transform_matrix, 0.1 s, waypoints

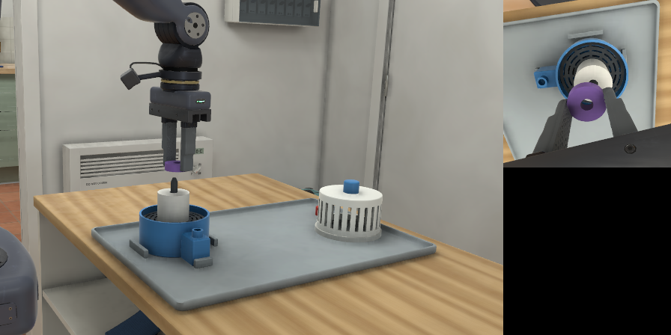R 429 49 158, -1 -1 -100, -17 99 0, 38. Base. Camera -19 -859 369, 54 82 -21, 84 -54 4
matrix: -0.986 -0.166 -0.013 0.429 -0.166 0.986 -0.006 0.049 0.014 -0.004 -1.000 0.158; gripper: 0.038
base: 0.000 0.000 0.000

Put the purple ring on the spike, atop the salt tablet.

matrix: -0.987 -0.163 -0.011 0.431 -0.163 0.987 -0.002 0.056 0.011 0.000 -1.000 0.154; gripper: 0.033
base: 0.001 0.000 0.000
